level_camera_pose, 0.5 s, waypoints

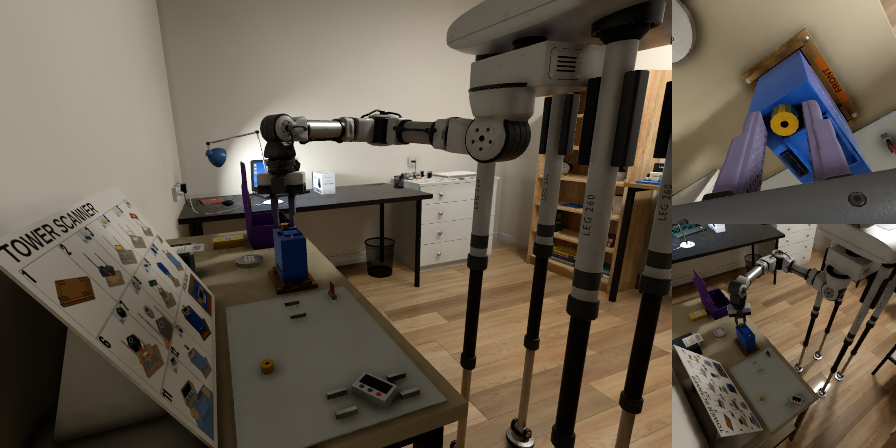R -136 199 834, 0 100 -1, 100 0 -5, 28. Base. Camera 1160, -1 24 97, 100 3 0
R466550458500600499600500495028 B500500500

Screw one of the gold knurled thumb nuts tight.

R466550458501600499554500584028
